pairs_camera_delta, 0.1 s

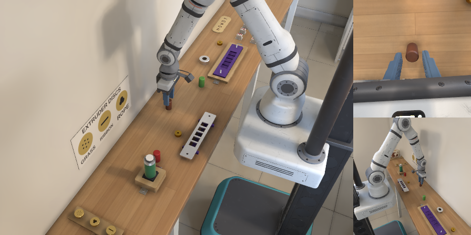R -31 -74 1509, -1 68 73, -39 67 -64, 36. Base. Camera 1102, 2 -69 -73

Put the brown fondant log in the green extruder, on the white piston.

position x=+0 y=+5 z=+5 rotation rx=-0.2 ry=-0.3 rz=+0.2 grip=-2 | base forward=+0 left=+0 turn_left=+0.0
